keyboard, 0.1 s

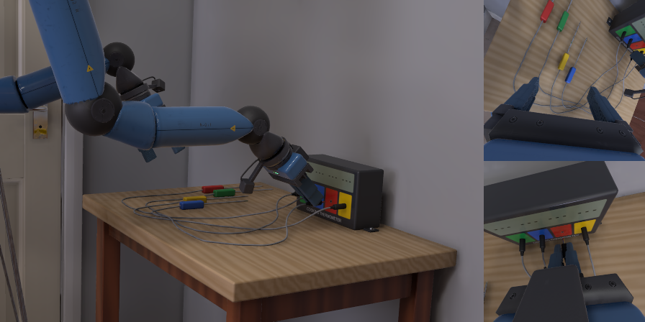R 163 326 1558, 62 69 37, 51 0 -86, 11. L -163 261 1672, 47 88 3, 66 -33 -67, 94. Base. Camera 384, 1 16 99, 100 -5 0

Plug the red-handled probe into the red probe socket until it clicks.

R> d3 w2 x11
